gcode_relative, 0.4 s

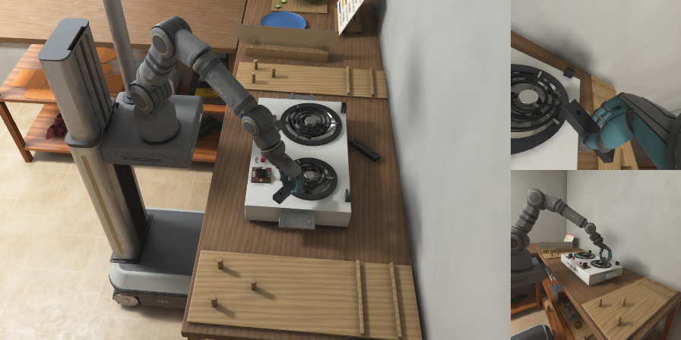R 501 -275 151, -1 1 -100, 82 -57 -1, 21, tips 13 22 105, 17 55 105, 3 55 106. Base. Camera 484 -1111 1140, -6 67 -74, 100 9 0

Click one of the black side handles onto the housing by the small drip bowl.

G91 G1 X-0.5 Y1.4 Z0.6 A0.0 B0.0 C0.0 S6.4
M100 (base) 5.0 -15.3 0.0
